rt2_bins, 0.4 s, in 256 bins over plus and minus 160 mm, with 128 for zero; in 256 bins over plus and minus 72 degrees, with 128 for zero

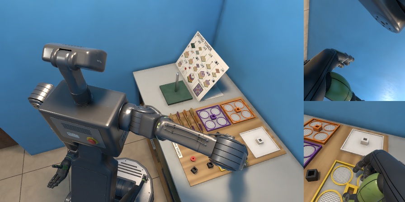R 217 -639 867, 42 28 -86, 56 -83 0, 32, tips 15 15 124, 15 79 125, 6 44 74, -10 40 66, -21 39 60. L -145 284 701, -64 16 75, 77 15 63, 96, tips 15 12 123, 21 -106 124, 4 -106 125, -13 -107 122, -28 -104 102. Base. Camera -364 -386 1854, 61 19 -77, 29 -96 -1

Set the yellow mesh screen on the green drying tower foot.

0 126 131 129 128 128 128 171 128 128 128 128 128 128 128 128 128 128 128 128 128 128 128 128 128 128 128 128 128 0 128 128 128 128 128 128 128 128 128 128 128 128 128 128 128 128 128 128
